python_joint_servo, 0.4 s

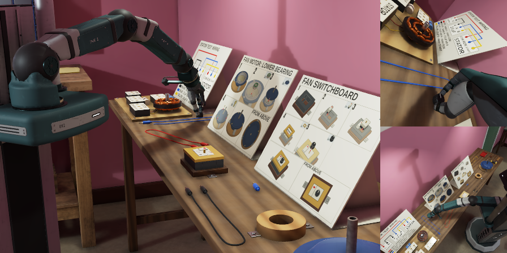R joints -85 71 50 21 -14, 117 768 46, 15 2 -99, -11 99 0, 9, tips 14 29 124, 15 63 125, 7 44 67. Torso joints 628. Base. Camera 1061 -999 509, -47 85 -25, 88 48 -3
arm.servo_j([-1.489, 1.237, 0.881, 0.364, -0.247])
arm.gripper.move(0.009)
arm.move_thumb(0.014, 0.029, 0.124)
arm.move_index(0.015, 0.063, 0.125)
arm.move_middle(0.007, 0.044, 0.067)
torso.move(0.628)
base.move(0.000, 0.000, 0.000)

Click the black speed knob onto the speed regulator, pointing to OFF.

arm.servo_j([-1.399, 0.923, 1.358, 0.199, -0.240])
arm.gripper.move(0.000)
arm.move_thumb(0.021, 0.068, 0.105)
arm.move_index(0.024, 0.026, 0.104)
arm.move_middle(0.007, 0.044, 0.063)
